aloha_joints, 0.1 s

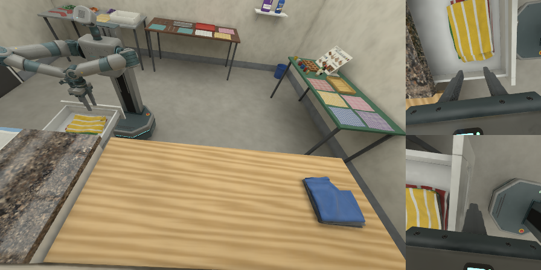R joints 102 28 -119 142 -110 70 22, 407 -121 782, 14 1 -99, -99 -6 -14, 0. L joints 116 30 -111 108 105 -75 -14, 580 122 941, 8 0 -100, -99 -6 -8, 56. Torso joints 592. Base. Camera 1371 934 1752, -63 3 -77, -9 99 11
[2.031, 0.523, -1.939, 1.891, 1.830, -1.309, -0.241, 0.44, 1.788, 0.496, -2.078, 2.471, -1.918, 1.228, 0.392, 0.00, 0.592, 0.000, 0.000, 0.000]

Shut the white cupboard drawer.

[2.031, 0.523, -1.939, 1.890, 1.830, -1.309, -0.241, 0.44, 1.787, 0.501, -2.080, 2.454, -1.924, 1.222, 0.375, 0.02, 0.592, 0.000, 0.000, 0.000]
